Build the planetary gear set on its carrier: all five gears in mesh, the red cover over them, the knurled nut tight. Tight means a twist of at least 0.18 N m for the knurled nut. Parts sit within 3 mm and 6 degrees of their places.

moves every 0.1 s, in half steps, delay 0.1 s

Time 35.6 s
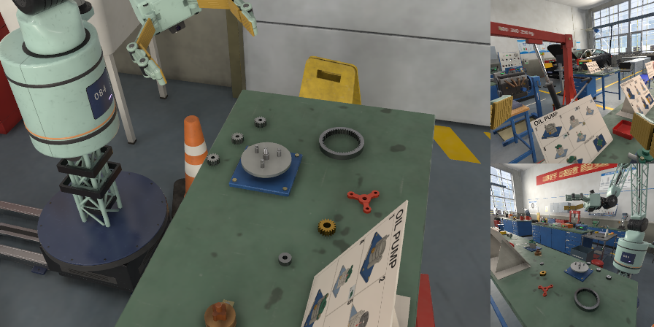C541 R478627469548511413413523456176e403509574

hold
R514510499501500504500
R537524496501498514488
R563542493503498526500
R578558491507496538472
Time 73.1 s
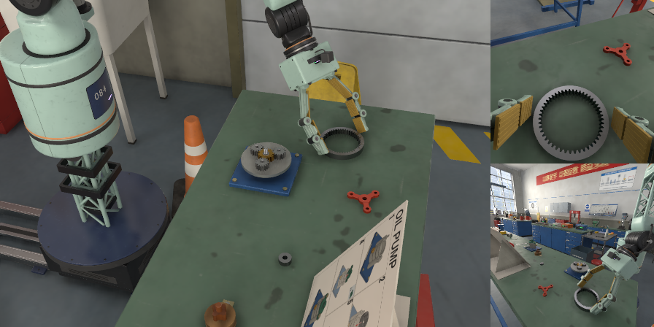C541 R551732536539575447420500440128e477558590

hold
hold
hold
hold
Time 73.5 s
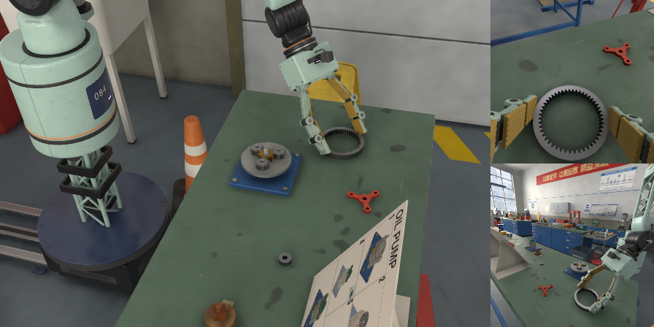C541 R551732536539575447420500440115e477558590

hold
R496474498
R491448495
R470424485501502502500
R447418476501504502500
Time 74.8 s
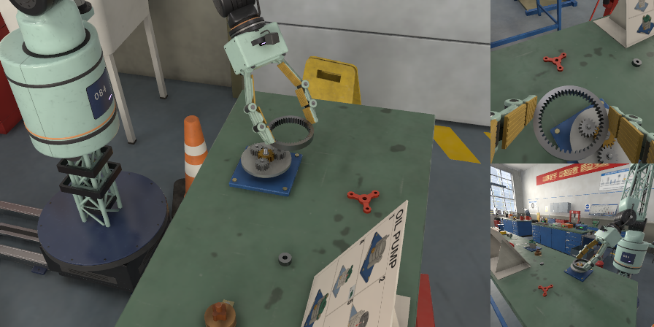C541 R514709519536575445416501445115e450533580

R434528469498506501500
R459532481
R482522491
hold
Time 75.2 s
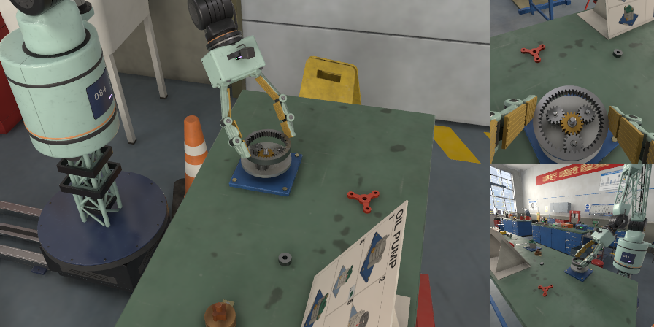C541 R501715513535575444415501447115e448535572

hold
hold
hold
R500502503
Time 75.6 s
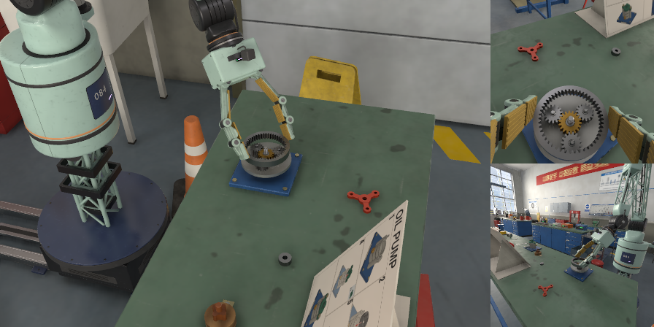C541 R501715513534576444415500448115e449536572

R500506503
R501508502
R500508500
R500508500
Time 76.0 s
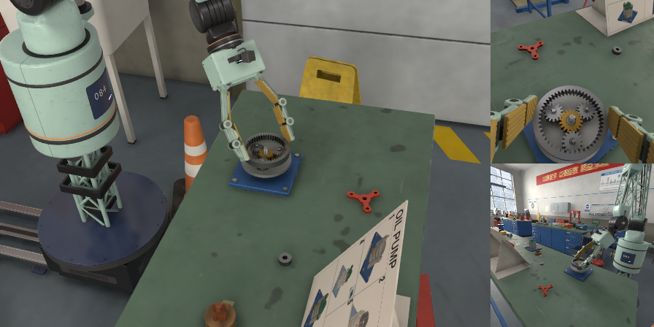C541 R501716513534575444415500448115e450537571

R500508500
R500508500
R500508500
R498508501
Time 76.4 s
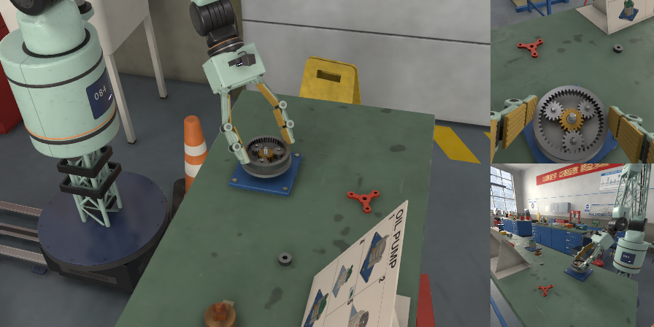C541 R501718513534575444415500448115e452539571

R498508501
R498508501
R500508500
hold
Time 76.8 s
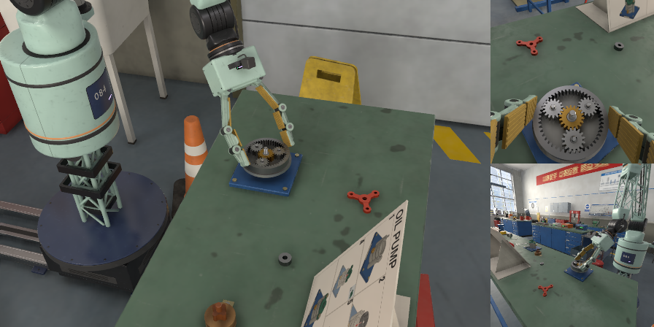C541 R501721513534575444415500448115e453540570

hold
hold
R500504500500502500514
R500502500500502500512
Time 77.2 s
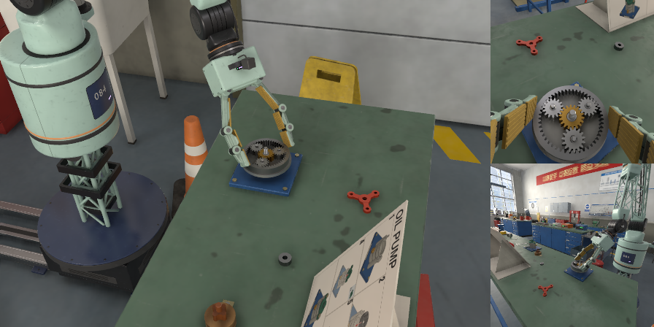C541 R501721513534575444415500448115e454541570

R500502500500500500500
hold
hold
hold
R502496499
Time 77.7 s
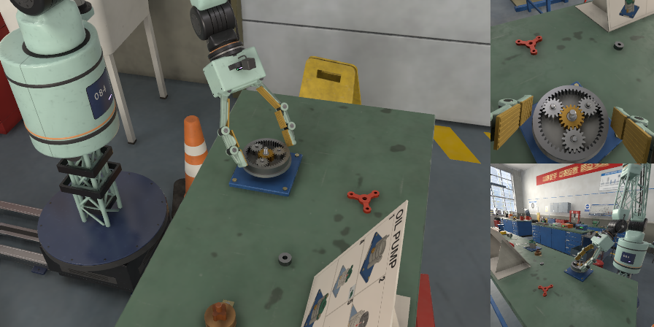C541 R501721513534575444415500448127e454541570

R506476498
R518456493500500500492
R548458480
R582476465500500500471
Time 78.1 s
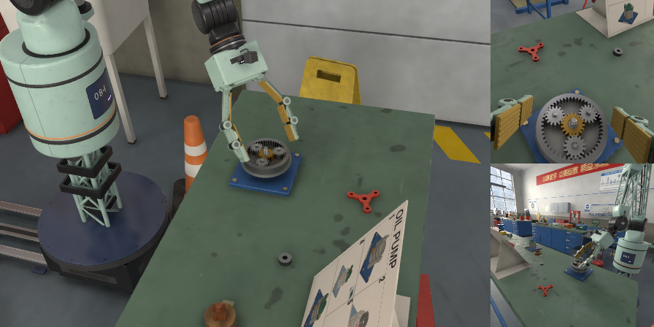C541 R504715512534575444415500448127e451538571

R603494456
R605500454499500498468
R605506454
R605512454497498497487
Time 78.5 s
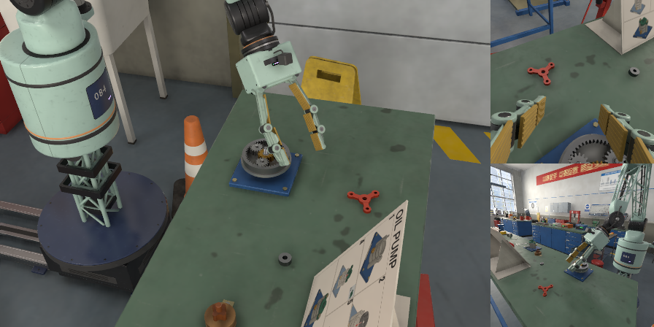C541 R524714503533576444414499449082e454540571

R603512456
R603516456
R602520454
R596522456
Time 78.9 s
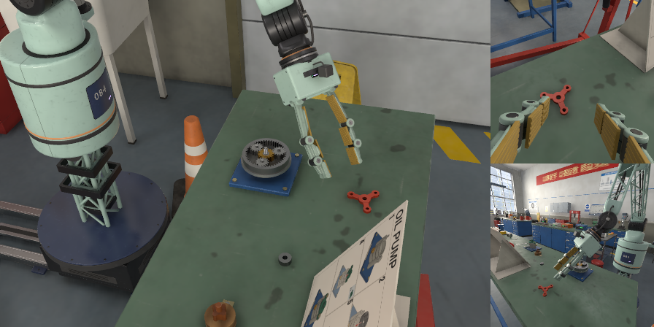C541 R545717494533576444414499449076e462550568

R575522465
R552518476496498495500
R528510487
hold
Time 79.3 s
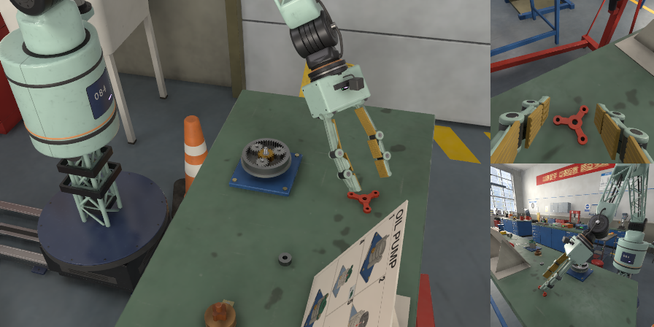C541 R559721488533575443414499448076e470560565

hold
hold
R499522498
R500544500500500500492
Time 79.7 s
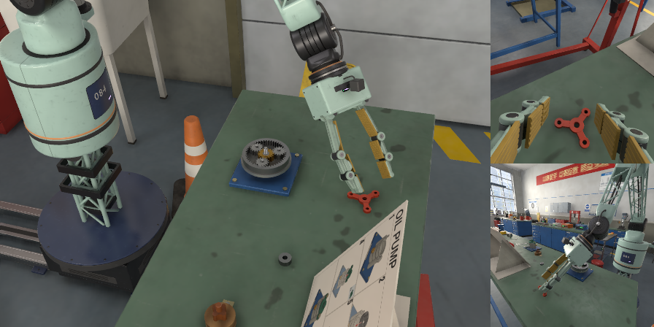C541 R560722487535574443415500448076e470561564

R502552499
R500540500
R500518500
hold
